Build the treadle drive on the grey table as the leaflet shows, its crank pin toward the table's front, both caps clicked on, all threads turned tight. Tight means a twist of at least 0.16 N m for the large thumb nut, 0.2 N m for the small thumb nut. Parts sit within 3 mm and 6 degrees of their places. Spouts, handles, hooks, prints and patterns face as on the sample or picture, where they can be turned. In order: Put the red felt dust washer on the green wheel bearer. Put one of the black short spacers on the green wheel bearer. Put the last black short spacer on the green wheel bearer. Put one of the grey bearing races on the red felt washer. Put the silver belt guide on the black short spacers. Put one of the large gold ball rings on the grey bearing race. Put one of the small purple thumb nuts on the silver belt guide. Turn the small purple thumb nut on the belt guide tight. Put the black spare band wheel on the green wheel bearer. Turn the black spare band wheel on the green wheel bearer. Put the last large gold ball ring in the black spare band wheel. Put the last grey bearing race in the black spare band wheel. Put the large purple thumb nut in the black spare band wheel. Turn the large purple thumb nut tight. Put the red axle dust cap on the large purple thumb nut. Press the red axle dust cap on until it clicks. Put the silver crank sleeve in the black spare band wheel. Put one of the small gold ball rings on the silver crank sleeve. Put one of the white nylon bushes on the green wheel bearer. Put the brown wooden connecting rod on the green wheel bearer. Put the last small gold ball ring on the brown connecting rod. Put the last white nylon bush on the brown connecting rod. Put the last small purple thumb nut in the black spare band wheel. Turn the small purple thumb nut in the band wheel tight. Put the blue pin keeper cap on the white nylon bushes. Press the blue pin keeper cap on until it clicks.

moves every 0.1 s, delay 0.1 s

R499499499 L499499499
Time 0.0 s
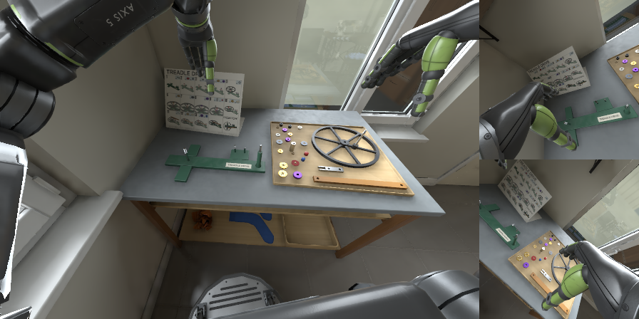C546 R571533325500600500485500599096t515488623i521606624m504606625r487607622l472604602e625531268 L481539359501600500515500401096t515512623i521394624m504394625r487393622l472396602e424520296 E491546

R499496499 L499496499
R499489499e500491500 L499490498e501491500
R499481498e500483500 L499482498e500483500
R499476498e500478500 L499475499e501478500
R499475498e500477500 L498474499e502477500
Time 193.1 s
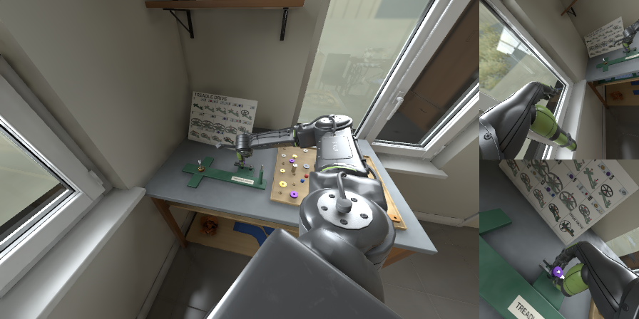C542 R501639399499600499506501600017t511531623i524562625m506565625r490543556l478542550e565561345 L420528210490596525535527410096t515512623i521394624m504394625r487393622l472396602e401546138 E452542

Rt500496500i500504500m500504500
R502499499t502493500i499507500m500506500r500499502l500499501
Rt504493501i499507500r500496503l501498505
Rt503496501m500501500r500498506l500499504
Rt503499501i500502500r500499504l501498504
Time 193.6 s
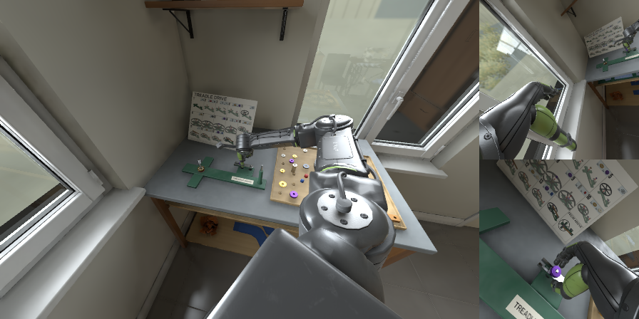C542 R501639399500600499507501600032t513523624i524570625m507571625r490541558l478540553e565561345 L420528210490596525535527410096t515512623i521394624m504394625r487393622l472396602e401546138 E452542

Rr500500503l500499504
Ri500499500r500501504l501499504
R499495500l500500504
R499487500r500501503l501500502
R500483499r500500502
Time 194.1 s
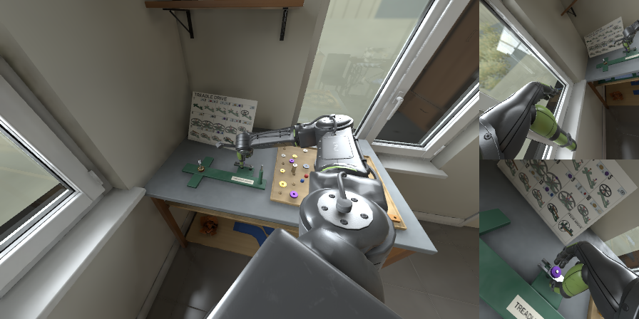C542 R501636399500600499507501600032t515523624i524570625m507570625r490541565l479539559e566561345 L420528210490596525535527410096t515512623i521394624m504394625r487393622l472396602e401546138 E452542

R500483499
R500488500r500499501
R500494500
hold
hold
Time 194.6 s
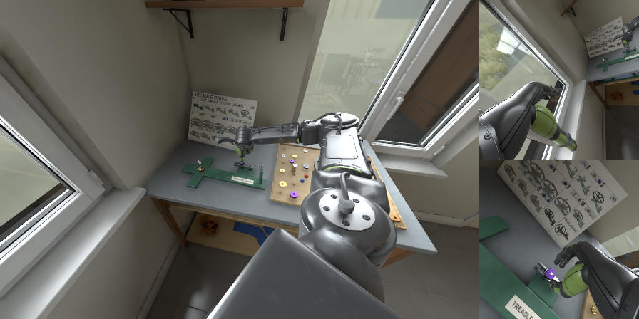C542 R501631399500600499507501600032t515523624i524570625m507570625r490540566l479539559e567559344 L420528210490596525535527410096t515512623i521394624m504394625r487393622l472396602e401546138 E452542

hold
Rt500496501i500505502m499496498
Rt500486502i498517503m498484487
Rt500474501i496527501m499474468
Rt500470498i492528497m500480461
Rt500477497i494519496m501490468
Ri495510497m501498480
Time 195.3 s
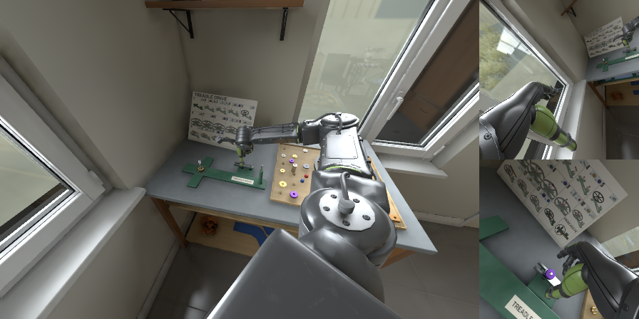C542 R501631399500600499507501600056t515500626i520596627m505545595r490540566l479539559e567559344 L420528210490596525535527410096t515512623i521394624m504394625r487393622l472396602e401546138 E452542

hold
Ri499501500m500500495
Rm500500498
R503499499500501500500t500515502i500490502
R511499499500502499500t500518502i500484502
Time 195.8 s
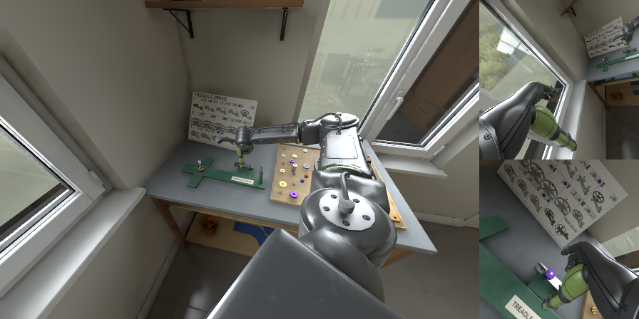C542 R501631399500600499507501600072t515488623i515605624m506544575r490540566l479539559e567559344 L420528210490596525535527410096t515512623i521394624m504394625r487393622l472396602e401546138 E452542

R522499499500502498500t500516501i500484501
R533499498499503498500t500512500i500489500
R542498498499505498500t500510500i500490500
R548498498499506497500i500496500
R551499497499506496500t500505500i500496500
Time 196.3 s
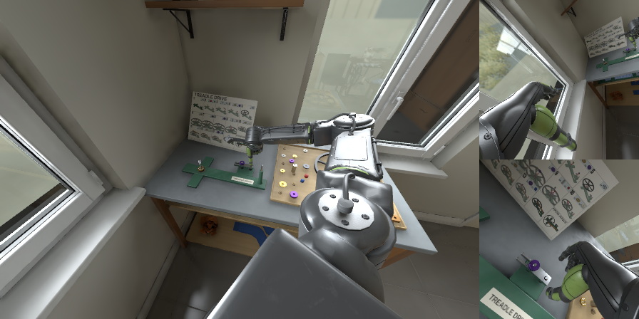C542 R518631398503600498514501599038t515511625i515583626m506543575r490540566l479539559e578557338 L420528210490596525535527410096t515512623i521394624m504394625r487393622l472396602e401546138 E452542

R551499497499506497500t500501500
R550499498499506497500t501511499i501488499m500500498r500500498l500500499
R550499498499506496500t500502500i500496500m500500499r499500500l499500500
R551499498499506496500t500499500i500499500r500500501l500500501
R551499497499506497500m500500501r500500501l500500501e519496481
